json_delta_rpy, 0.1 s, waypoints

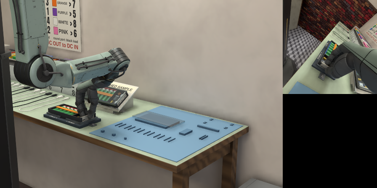R 106 345 40, -7 1 -100, -91 41 6, 8, tips 19 43 149, 31 70 150, 8 70 149, -14 51 68. Camera 739 -1201 596, -25 93 -28, 96 26 0

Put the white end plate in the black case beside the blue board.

{"arm": {"position": {"x": 0.3, "y": -0.2, "z": 0.9}, "rotation": {"roll": 0.1, "pitch": -0.6, "yaw": -0.1}, "grip": 0.12, "thumb": {"thumb_x": 0.1, "thumb_y": -2.9, "thumb_z": -0.1}, "index": {"index_x": 0.1, "index_y": 2.7, "index_z": 0.1}, "middle": {"middle_x": 0.0, "middle_y": 2.7, "middle_z": 0.1}, "ring": {"ring_x": 0.0, "ring_y": -2.2, "ring_z": 9.7}}}
